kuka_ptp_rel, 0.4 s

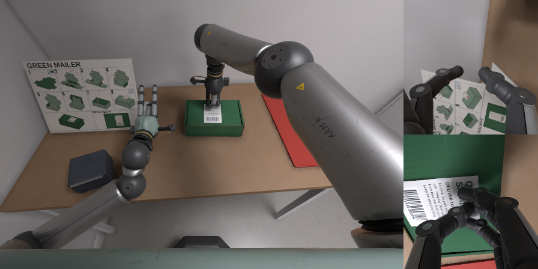R joints 99 -10 -132 32 -71 39 137, 701 -51 898, 4 -1 -100, 100 -1 4, 0, tips 0 -4 142, 23 -7 142, 0 8 147, -23 -6 142. L joints 11 37 -48 128 51 -46 9, 595 182 952, 98 -1 -21, -21 0 -98, 20, tips 0 20 145, 23 -102 129, 0 -18 146, -23 -101 131. Torso joints 687. Base. Head 0 52. Camera 129 1 1407, 61 0 -79, 0 -100 0

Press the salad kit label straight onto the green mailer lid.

R: PTP_REL {A1 2.61, A2 7.41, A3 11.49, A4 14.41, A5 -2.99, A6 -11.74, A7 4.14}
R: SET_thumb({thumb_x 0.0, thumb_y -14.9, thumb_z 7.7})
R: SET_index({index_x 0.0, index_y 7.5, index_z 3.3})
R: SET_middle({middle_x 0.0, middle_y 8.1, middle_z 3.7})
R: SET_ring({ring_x 0.0, ring_y 7.5, ring_z 3.4})
L: PTP_REL {A1 -0.10, A2 0.06, A3 -0.02, A4 0.16, A5 0.15, A6 0.06, A7 -0.13}
L: GRIP(20.3)
